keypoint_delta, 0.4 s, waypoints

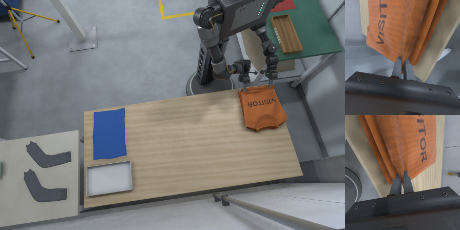R 509 1522 721, 11 69 -72, 9 -72 -68, 8. L 720 1523 750, 10 69 -72, -9 72 68, 7. Base. Camera 1590, -5 95 32, 100 5 0

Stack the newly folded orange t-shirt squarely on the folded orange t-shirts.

R500499499499511512501488490 L500498498498513513501491491
